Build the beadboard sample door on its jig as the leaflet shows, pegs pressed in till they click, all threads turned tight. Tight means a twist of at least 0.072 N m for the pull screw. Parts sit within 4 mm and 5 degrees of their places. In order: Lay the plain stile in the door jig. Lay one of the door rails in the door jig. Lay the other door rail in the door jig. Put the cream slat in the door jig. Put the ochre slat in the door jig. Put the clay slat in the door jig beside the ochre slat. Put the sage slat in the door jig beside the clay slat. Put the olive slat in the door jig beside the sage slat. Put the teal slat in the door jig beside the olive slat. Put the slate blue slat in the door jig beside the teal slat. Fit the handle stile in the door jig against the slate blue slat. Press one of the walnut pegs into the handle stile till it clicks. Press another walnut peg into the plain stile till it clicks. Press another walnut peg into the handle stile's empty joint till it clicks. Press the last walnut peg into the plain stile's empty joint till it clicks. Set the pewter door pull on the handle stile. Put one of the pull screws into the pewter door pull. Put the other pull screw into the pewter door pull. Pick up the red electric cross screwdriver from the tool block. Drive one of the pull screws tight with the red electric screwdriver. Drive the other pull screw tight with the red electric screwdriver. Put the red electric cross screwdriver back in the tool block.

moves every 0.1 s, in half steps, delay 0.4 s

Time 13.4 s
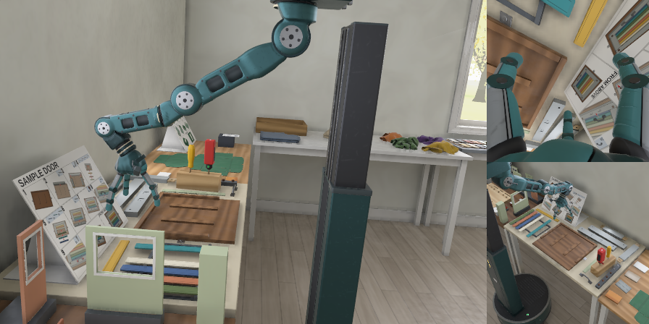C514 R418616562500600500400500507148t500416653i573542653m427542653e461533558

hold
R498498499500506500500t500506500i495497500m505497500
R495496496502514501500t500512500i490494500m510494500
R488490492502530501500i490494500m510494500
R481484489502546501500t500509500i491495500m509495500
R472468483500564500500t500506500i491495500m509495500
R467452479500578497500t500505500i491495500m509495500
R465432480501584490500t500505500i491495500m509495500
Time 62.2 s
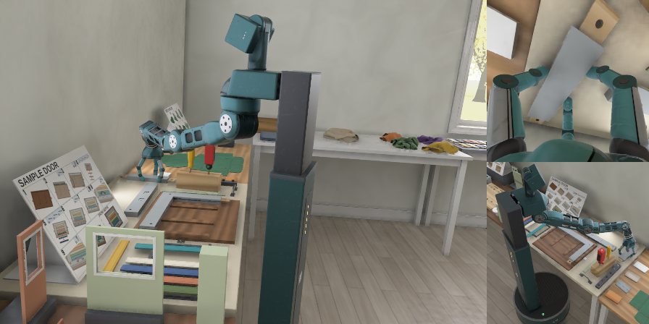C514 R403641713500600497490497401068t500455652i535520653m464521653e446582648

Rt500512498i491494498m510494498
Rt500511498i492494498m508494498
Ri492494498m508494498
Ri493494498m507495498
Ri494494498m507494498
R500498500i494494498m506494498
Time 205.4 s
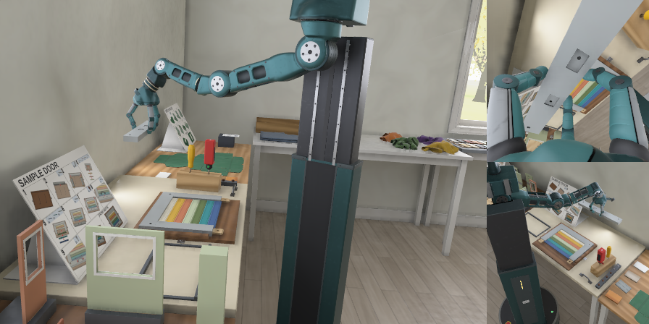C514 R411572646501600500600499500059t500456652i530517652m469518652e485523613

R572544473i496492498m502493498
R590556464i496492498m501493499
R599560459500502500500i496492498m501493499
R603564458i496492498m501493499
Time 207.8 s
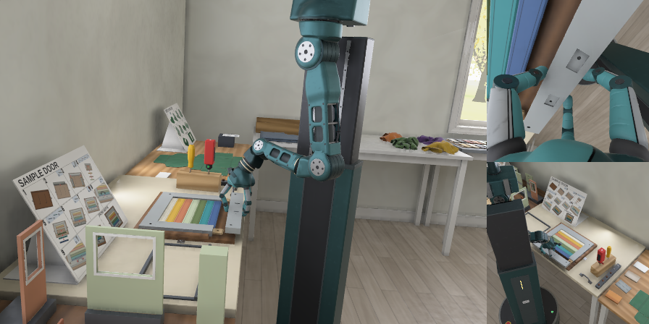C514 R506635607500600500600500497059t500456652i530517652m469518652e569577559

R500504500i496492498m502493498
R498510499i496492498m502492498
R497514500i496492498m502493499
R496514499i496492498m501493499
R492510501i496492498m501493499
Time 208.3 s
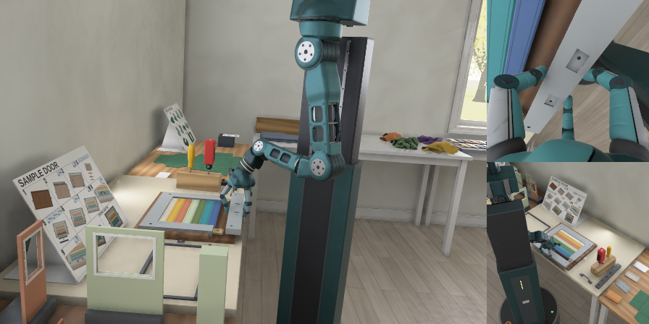C514 R506635607500600501600500497059t500456652i530517652m469518652e569577559

R489504501499500502500i496492498m502493499
R486500501i496492498m502493499
R484498500i496492498m502493499
R484498500500500500500i496492498m501493499
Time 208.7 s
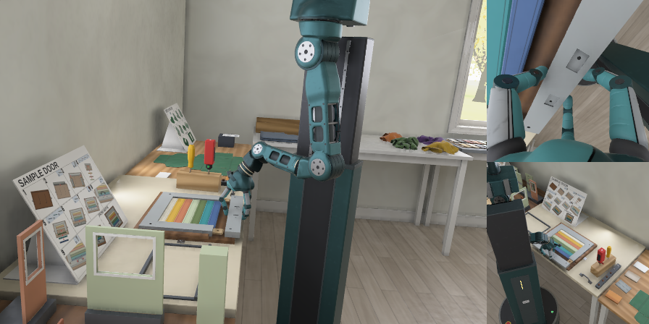C514 R505638607500600501600500497059t500456653i530517652m469518652e569577559

R486500501t500507499i498495499m501496499
Rt500501500i500499500m500499500
R497498500t500499500i501500500m499500500
Rt500499500i502501500m498501500
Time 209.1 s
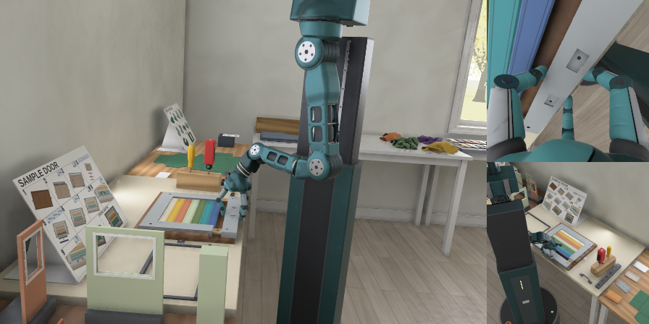C514 R502639607500600500600500496059t500456653i530517652m469518652e568577561

Rt500499500i502501500m498501500
Rt500498500i503501500m497502500
Rt500498500i503502500
Rt500498500i502501500
Rt500498500
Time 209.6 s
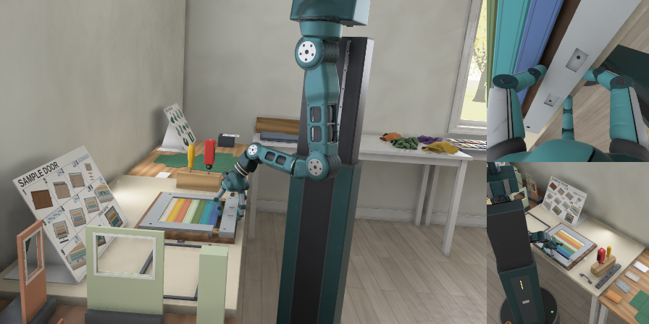C514 R501639607500600500600500496064t500453653i531518652m468519652e567577562

Rt500497500
R500498500500500506500t500497499
R500496500501500514500
R501496498500500521500
R503496500500500524500
R503496500500500524500t500501501
R500496500500500524500t500503501i502501500m498501500
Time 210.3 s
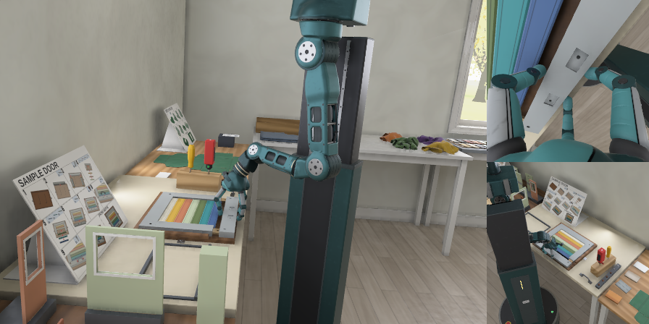C514 R501638607499600500600501497068t500452653i534520652m466520652e568577562

R494496500501500520500t500505501
R489498501502500513500
R482498500500500506500t500503500
R479500500
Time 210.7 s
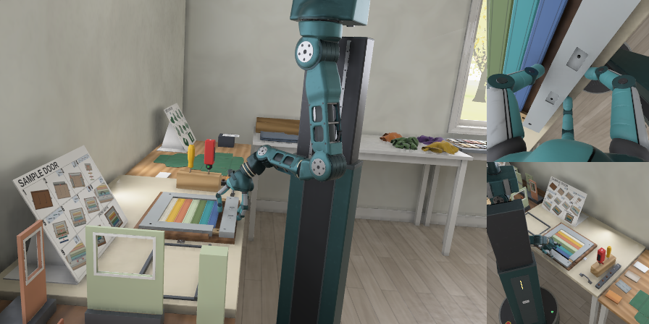C514 R501637607483599500598517497070t500450652i534520652m465520652e570576555

R479500500
R483500501
R487500499
R490500499
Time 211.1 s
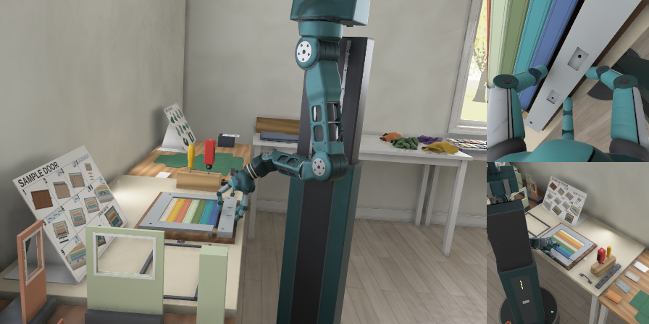C514 R498637607473596501596527497069t500454653i536521652m464521652e570575553

Ri499499500
hold
R493500502i498499500
hold
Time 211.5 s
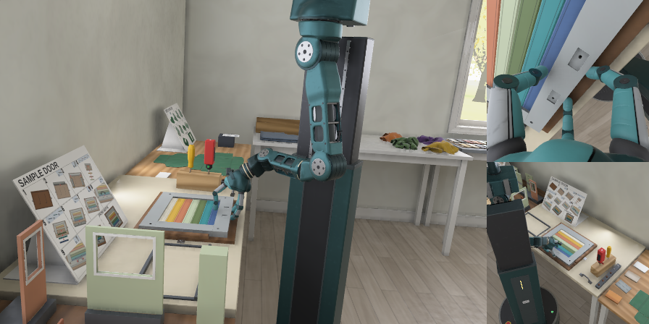C514 R495637607473596501596527497070t500455653i536521652m463521652e570576556

Ri497498500
Rm501499500
R496498502
R499494502501500498500
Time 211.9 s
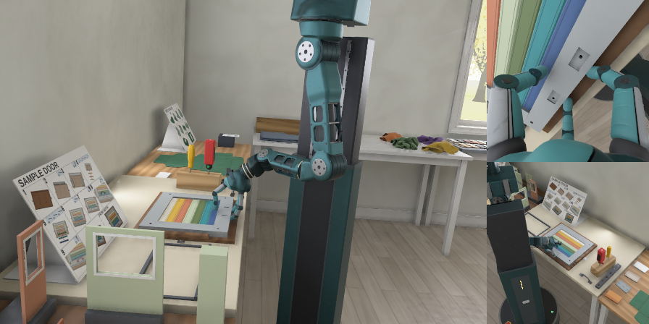C514 R495637607473596501596527497070t500455653i537521652m463521652e570576556

R503484500500500494500
R506476500499498489500
R503472500500498479500i498499499
R502476501500500473500i503502500m498501500
R500484500500502476500i504502500
R500492500499500483500
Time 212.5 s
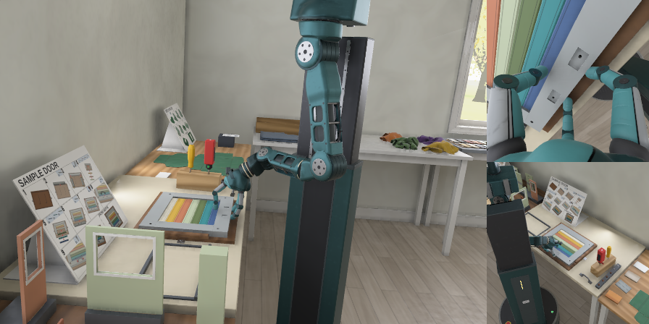C514 R495636607475597501597525496069t500455653i535520652m463521652e570576556

Ri503502501
hold
hold
Rt500499500i501501500m498501501
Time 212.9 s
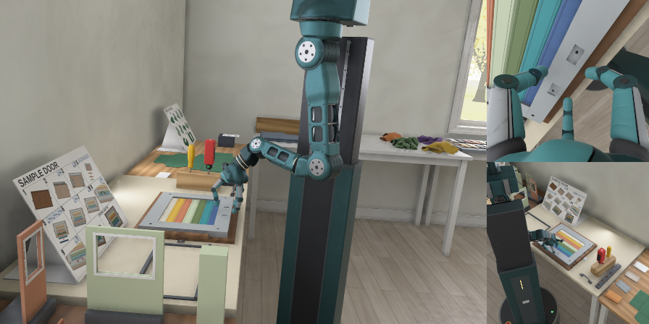C514 R496631607490600501599510496070t500455653i536521652m463521652e568577561

Rt500491502i508504502m491505503
Rt500480503i520511502m480512503
Rt500468501i529517501m471517501
Rt500472499i527515498m473515498
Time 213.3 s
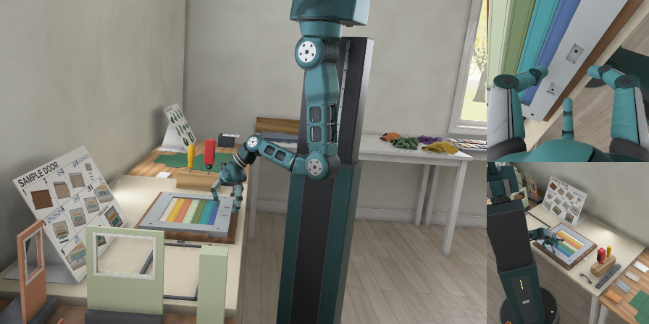C514 R496631607494600500600506497073t500455653i539522653m462522652e567577563

R500500500t500482497
Rt500489497
hold
Rt500497499
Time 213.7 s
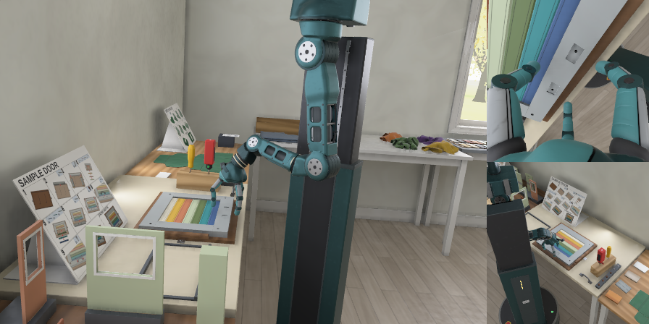C514 R496631607494600500600506497112t500436656i556532656m444532656e567577563

Rt500501500
Rt500509500i497498499m504498499
Rt500514500i492495499m508495499
Rt500512500i490494500m509495500
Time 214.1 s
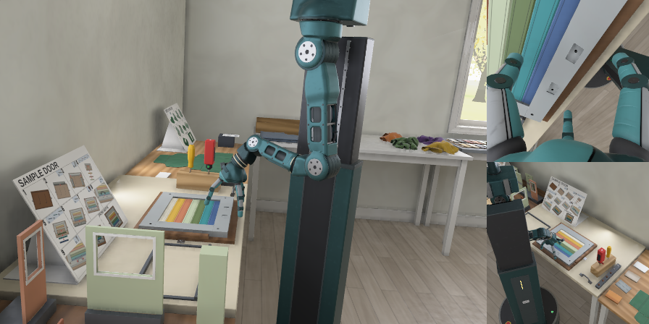C514 R496631607494600500600506497148t500415652i572542653m427542653e567577563

Rt500509500i490494500m510494500
Rt500505500i490494500m510494500
Rt500504500i490494500m510494500
Rt500504500i490494500m510494500
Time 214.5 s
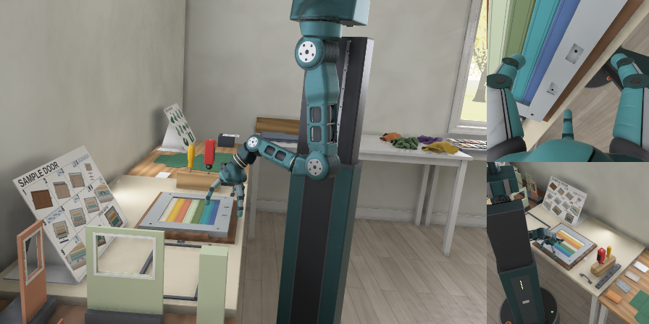C514 R496631607494600500600506497141t500423653i569540653m432540653e567577563

Rt500506500i490494500m510494500
Rt500507500i490494500m510494500
Rt500508500i490494500m510494500
Rt500509500i490494498m510494499
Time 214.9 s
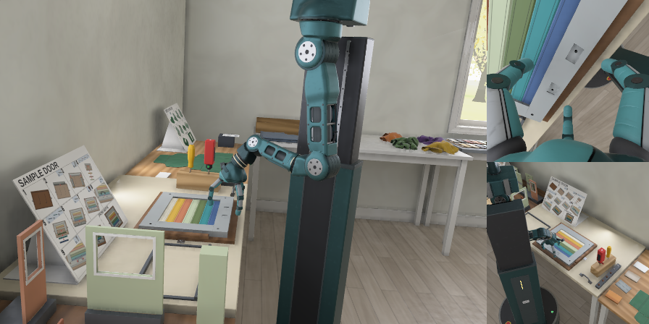C514 R496631607494600500600506497115t500432653i556532652m444533653e567577563

Rt500509500i490494494m510494494
Rt500509500i490494490m510494490
Rt500509500i489494486m511494485
Rt500512494i490494489m510494489
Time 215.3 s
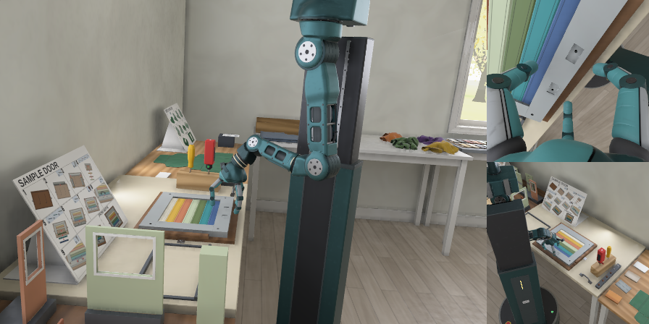C514 R496631607494600500600506497092t500440653i545526652m455526653e567577563

Rt500512490i491495493m509495493
Rt500512487i491495498m509495498
Rt500511489i495497500m505497500
Rt500510493i496498500m504497500
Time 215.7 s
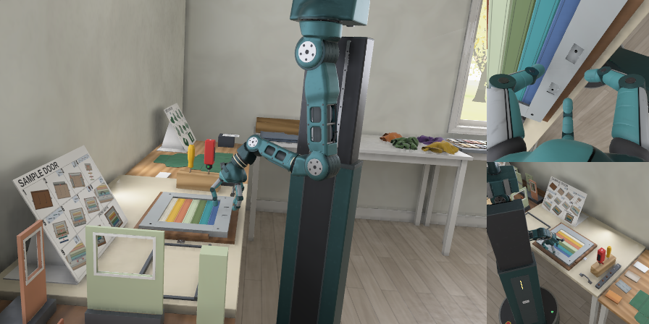C514 R496631607494600500600506497064t500451653i531518643m469518643e567577563

Rt500507497i496498500m504498500
Rt500506499
Rt500505500
Rt500505500
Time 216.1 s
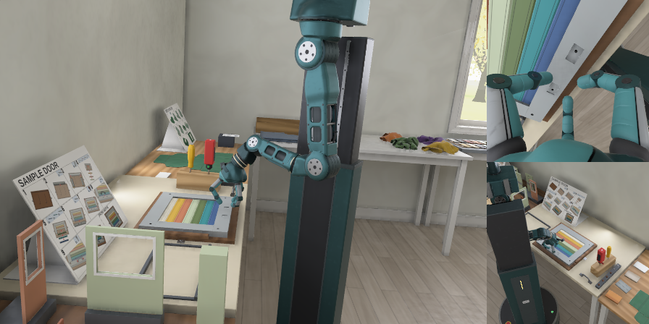C514 R496631607494600500600506497038t500467640i521512636m479512637e567577563

Rt500502499i499499499m501499499
Rt500504498i495497497m505497497
Rt500502500i500500501m501500500
Rt500502500i497498499m503498499
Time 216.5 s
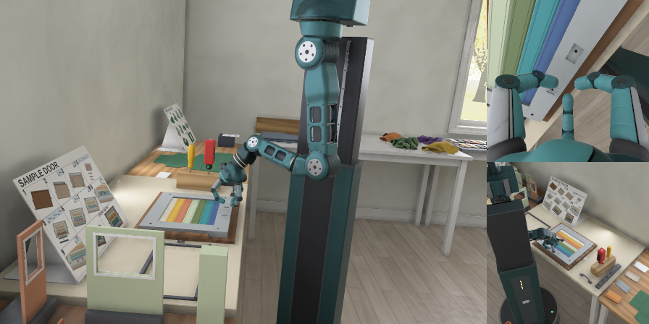C514 R496631607494600500600506497027t500475637i518510636m482510637e567577563

Rt500501501i502501501m498501501
Rm498501501
hold
hold
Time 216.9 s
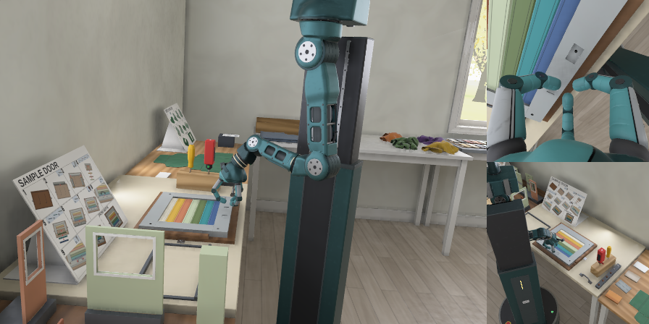C514 R496631607494600500600506497020t500480635i515508635m485509635e567577563

B498500502
B488500511
B474499526
B458498542
B447497552
B440497557
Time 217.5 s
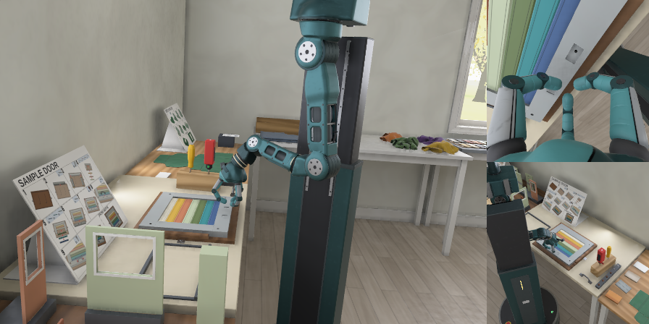C514 R496631607494600500600506497022t500481636i516510636m483510636e567577563

R502500504 B439497559
B443497556
B451498549
B462498537
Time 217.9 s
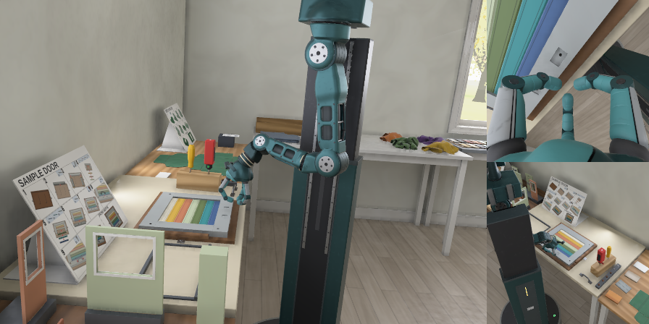C514 R503631614494600500599506510022t500481636i517510636m483510636e577577576

B477499522
B489499507
B488500497
B475500495
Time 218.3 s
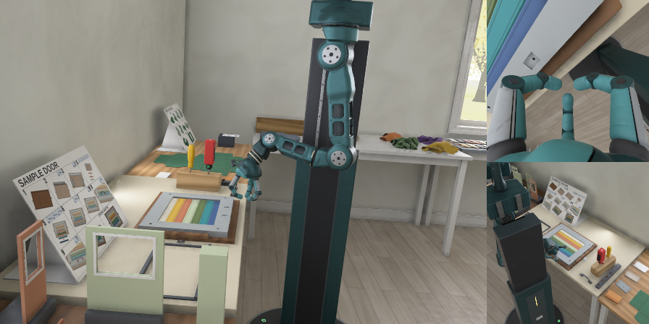C514 R511631625494600498597506525022t500481636i517510636m483510636e590577599

B460500493
B448500492
R502498515 B440500490
B438500490
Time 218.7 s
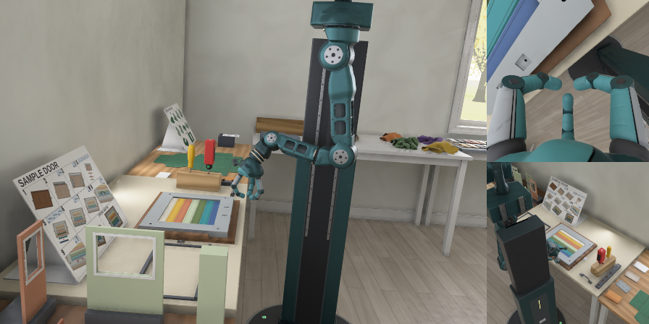C514 R513631628494600499596506527022t500481636i517510636m483510636e593577607

B442500490
B451500491
B462500493
B477500496
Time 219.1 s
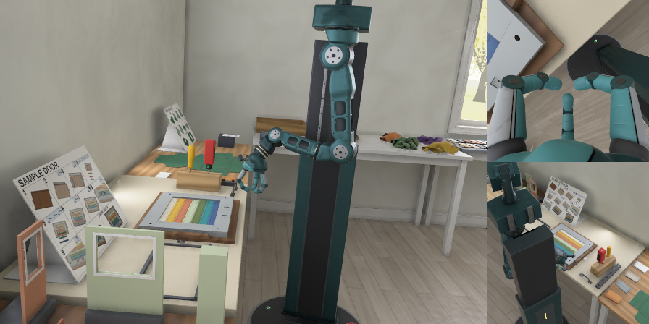C514 R518631652494600498597506525022t500481636i517510636m483510636e598577626

hold
R500500494
hold
hold
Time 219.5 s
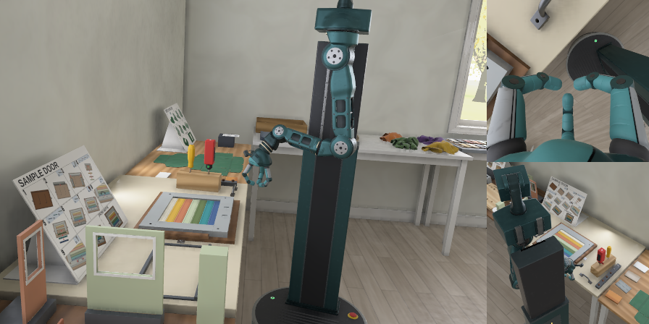C514 R524631672494600498597506523022t500481636i517510636m483510636e603578646

hold
hold
hold
hold
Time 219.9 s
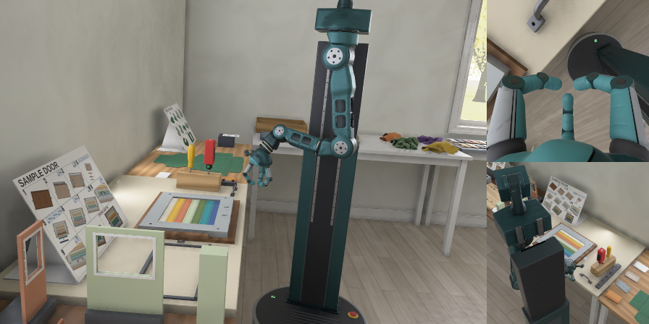C514 R524631672494600499597506522022t500481636i517510636m483510636e604577648

hold
R489498509501494498500
R480498525503484497500
R466498550502472494500
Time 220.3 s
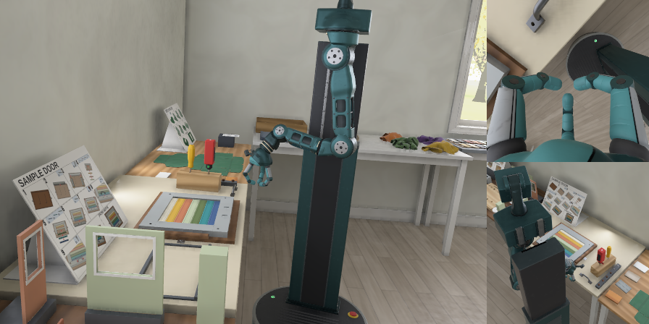C514 R524631673494600499597506523022t500481636i517510636m483510636e604577648

R454498571502462494500
R440498593504454493500
R435502608504448493500
R438506616502446494500
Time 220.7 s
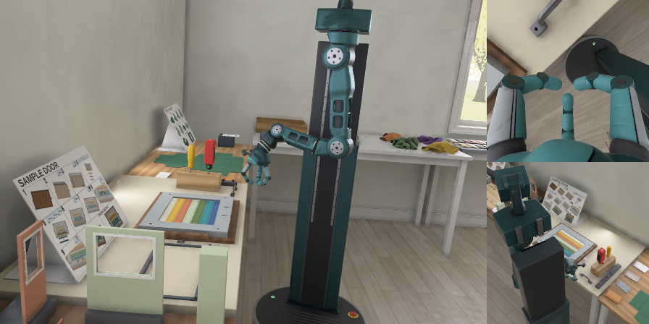C514 R522631676496600500595504530022t500481636i517510636m483510636e600578649

R445510617501446496500
R454516604500452500500
R462520583499462502500
R471522552499474502500
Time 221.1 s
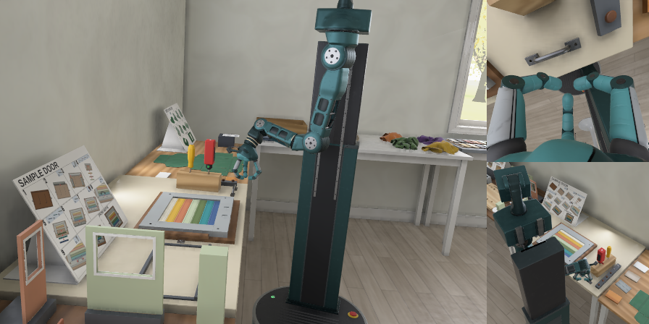C514 R510631696500600501580499560022t500481636i517510636m483510636e579578663

R478520526499484502500
R486518507500492500500
R493512499
R498508496
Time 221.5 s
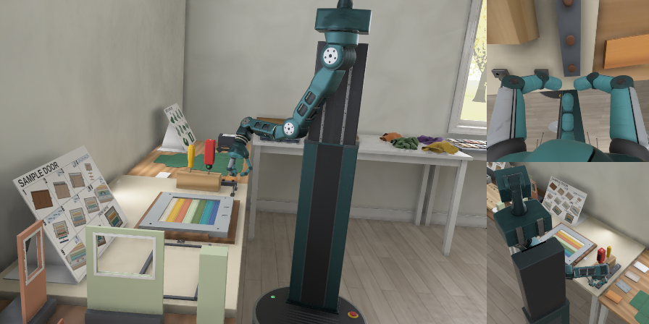C514 R501634716500600500557499582022t500481636i517510636m483510636e560568683

hold
hold
hold
R498502499
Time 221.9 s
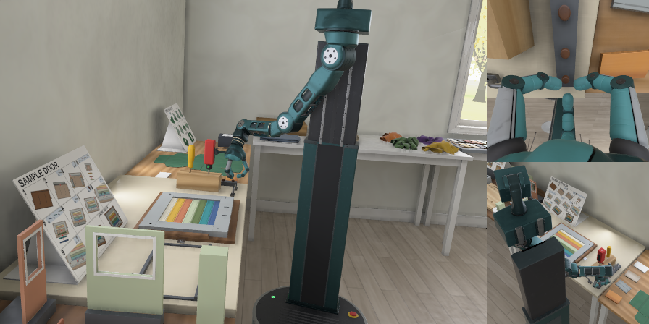C514 R498637718500600500553500585022t500481636i517510636m483510636e554563689

R497506497
R495512496
R495516496
R495518496
R497516497
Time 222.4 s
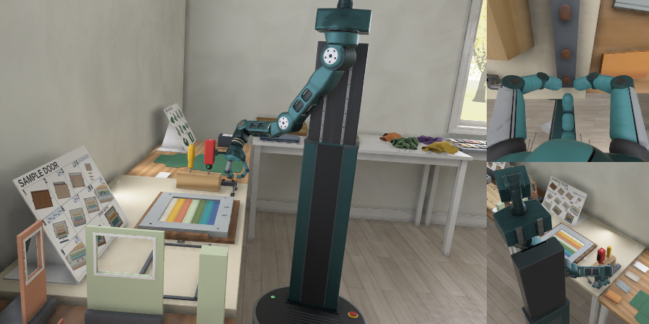C514 R498638717500600500553500585022t500481636i517510636m483510636e554563689

R498512499
R500508500
hold
hold
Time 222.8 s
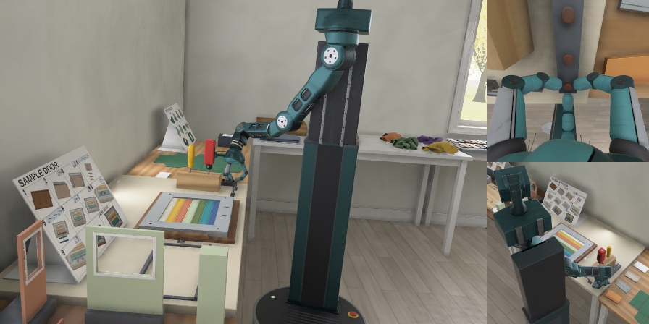C514 R497641717500600500553500585022t500481636i517510636m483510636e552562689

Rt500502501i498499501m502499501
Rt500505500i496498500m504498500
hold
Rt500504500i496498500m504498500
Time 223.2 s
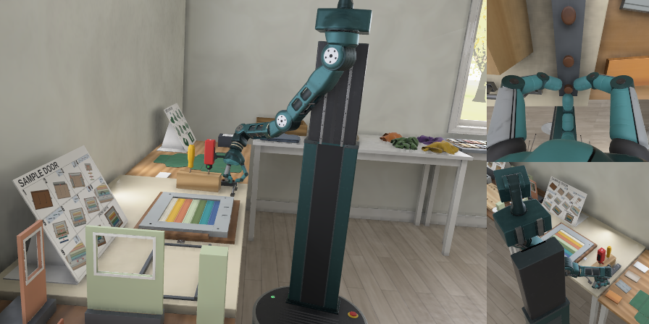C514 R497642716500600500553500585022t500481636i516510636m483510636e552562690

Rt500503501i496498501m504498501
Rt500503501i496498501m504498501
Rt500499500i499500500m501500500
Rt500501498i497498497m503498497
Rt500503497i495497495m505497495
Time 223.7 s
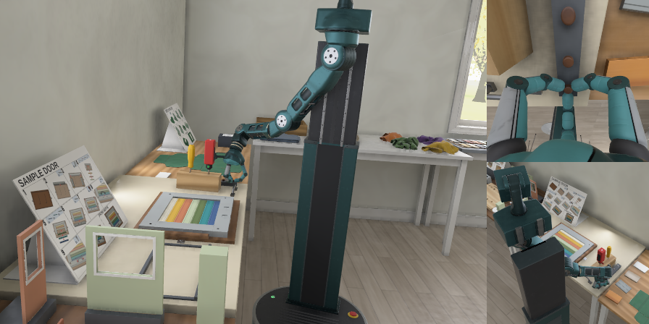C514 R497642717500600500553500585013t500486636i513507636m487508636e552562690

Rt500504497i494496495m506496495
hold
Ri495497497m505497497
hold
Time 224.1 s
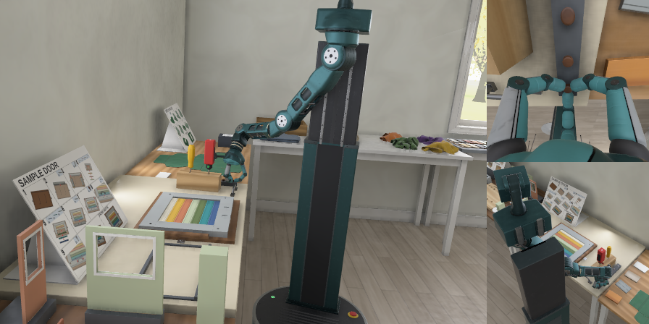C514 R497642717500600500553500585011t500486636i512507636m488507636e552562690

hold
R500496500
R500492500
R502484501
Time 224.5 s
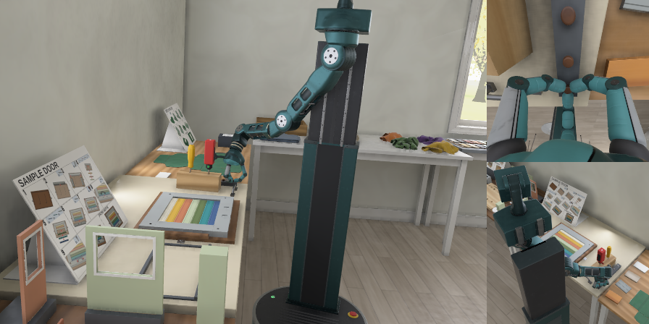C514 R497643717500600500553500585009t500487635i511506635m489506635e552562690

R504476501
R510470501
R515468495500496503500
R522472474500492503500
R528478450500488503500
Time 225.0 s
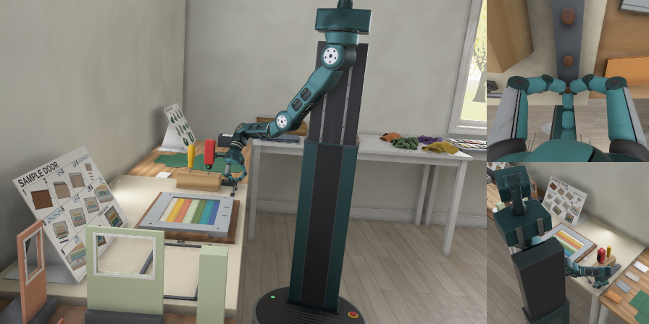C514 R497641717500600500553500585009t500487635i511506635m489506635e552562689

R526484419499482502500
R517490393499478502500
R503494378500476500500
R489496373500474497500
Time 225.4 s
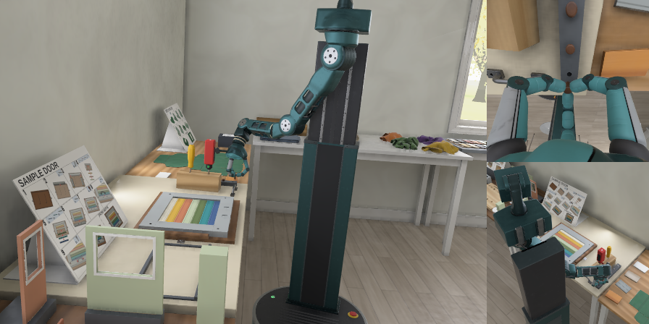C514 R500635715499600500551500586009t500487635i511506635m489507635e557566685

R476496373500472497500
R470498373500474497500
R469500374498474499500
R469500377498476499500
